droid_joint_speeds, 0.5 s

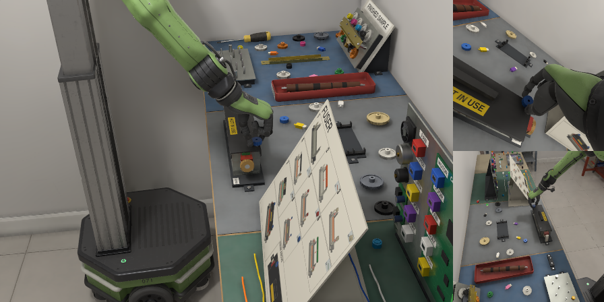R joints -53 91 76 13 94, 362 -596 98, 0 1 -100, 100 -5 0, 6, tips 5 31 125, 25 58 125, 7 45 70, -10 41 62. Torso joints 834. Base. Camera 176 -1815 843, 8 84 -53, 99 -13 -6

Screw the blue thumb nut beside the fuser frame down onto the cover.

[0.00, 0.00, 0.00, 0.00, 0.00, 1.00, 0.006, -0.012, 0.000, -0.011, 0.014, 0.003, 0.000, 0.000, 0.000, 0.000, 0.000, 0.000, 0.000, 0.000, 0.000, 0.000]
